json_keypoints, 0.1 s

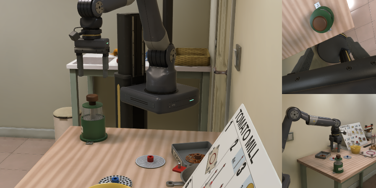R 224 -483 218, 1 0 -100, -84 -55 0, 80. Camera 1267 -1151 477, -74 62 -26, 65 76 0
{"arm": {"points": [222.6, -482.9, 338.0, 265.4, -455.9, 218.3, 181.8, -510.7, 217.8]}}

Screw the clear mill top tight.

{"arm": {"points": [201.3, -465.5, 343.6, 243.8, -438.4, 223.8, 160.3, -493.2, 223.4]}}
